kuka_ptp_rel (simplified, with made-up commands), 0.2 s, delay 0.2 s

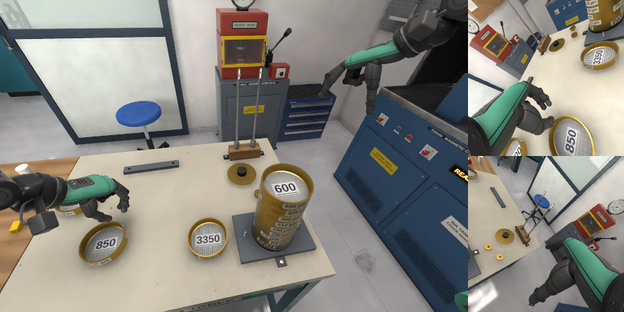R joints 56 62 -16 96 81 -92 -10, 514 -366 1108, -1 0 -100, 87 48 -1, 96, tips 15 -12 123, 24 105 124, 6 106 125, -10 40 66, -21 39 60. L joints 51 77 -59 120 79 -45 -5, 440 219 889, 1 -2 -100, -71 71 -2, 20, tips 15 -29 124, 24 -64 125, 6 -64 125, -10 -40 66, -22 -39 59. Torso joints 261. Base. Camera 132 -16 1321, 72 -15 -67, -18 -98 2

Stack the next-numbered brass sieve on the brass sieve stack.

L: PTP_REL {A1 -0.05, A2 -0.10, A3 -0.07, A4 -0.18, A5 -0.01, A6 0.11, A7 -0.13}
L: GRIP(20.2)
